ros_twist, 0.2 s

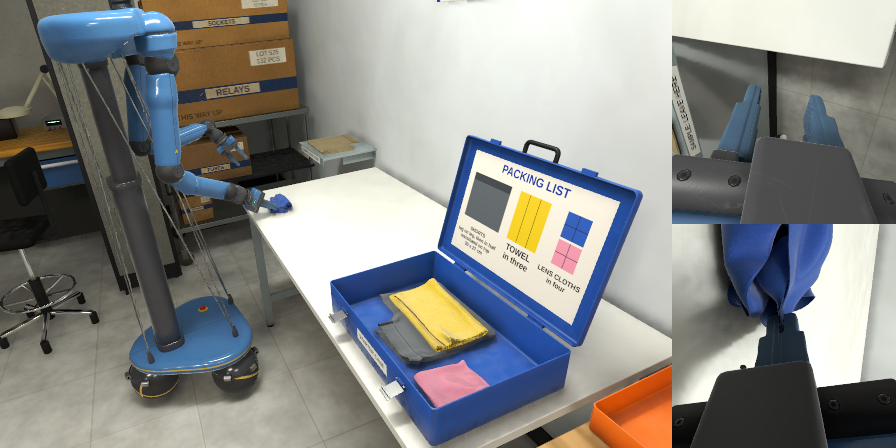R 440 -131 40, 84 -3 -54, 54 -2 84, 2. L 434 204 179, 54 -19 -82, -77 27 -57, 41. Base. Camera -254 -1943 850, 44 79 -43, 86 -51 -7

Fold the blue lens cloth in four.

right_twist: {linear: {x: -0.008, y: -0.004, z: 0.044}, angular: {x: 0.00, y: 0.13, z: 0.00}}
right_gripper: {position: 0.005}
left_twist: {linear: {x: 0.000, y: 0.000, z: 0.000}, angular: {x: 0.00, y: 0.00, z: 0.00}}
left_gripper: {position: 0.041}
cmd_vel: {linear: {x: 0.000, y: 0.000}, angular: {z: 0.00}}
